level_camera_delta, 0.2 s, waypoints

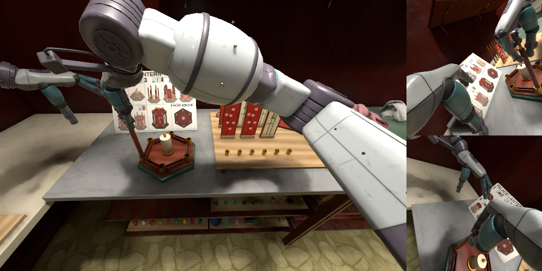R -227 223 346, -2 100 0, -64 -1 77, 1, tips 22 42 153, 24 73 155, 9 55 79. L -408 227 449, 24 94 26, -65 35 -68, 119, tips 22 14 152, 30 -130 154, 6 -130 154. Base. Head -1 39. Camera 434, 0 63 78, 100 0 0

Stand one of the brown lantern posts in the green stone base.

R501512499501500501499t499500500i500501500m500499500 L500500500499500500500 B500500500
